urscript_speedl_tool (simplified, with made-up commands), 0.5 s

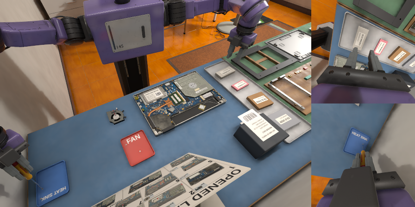R -398 459 133, 0 98 -21, -43 -19 -88, 16. L 344 468 635, 0 100 0, 64 0 -77, 34. Base. Camera 1390, -3 78 62, 100 4 0

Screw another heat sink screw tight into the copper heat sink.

right: speedl(in_tool([0.135, -0.175, -0.069, 0.11, 0.01, -1.86]), a=5)
right: rq_move(254)
left: speedl(in_tool([0.000, 0.000, 0.000, 0.00, 0.00, 0.00]), a=5)
left: rq_move(162)
set_base([0.000, 0.000, 0.000])
